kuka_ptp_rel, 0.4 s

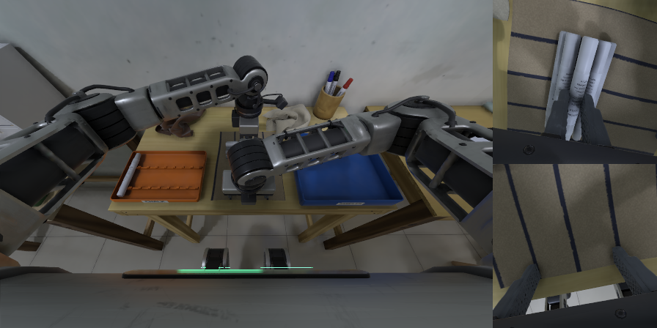R joints 71 16 -98 121 58 -92 107, 296 -5 17, 17 0 -99, -1 -100 0, 90. L joints 71 10 -79 81 -110 94 -22, 456 -7 48, 0 0 -100, -100 1 0, 16. Torso joints 330. Base. Head 0 56. Camera 111 0 440, 56 0 -83, 0 -100 0

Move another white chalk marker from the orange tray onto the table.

L: PTP_REL {A1 -0.35, A2 -0.03, A3 -0.22, A4 -0.19, A5 -0.30, A6 -0.39, A7 0.41}
L: GRIP(11.9)
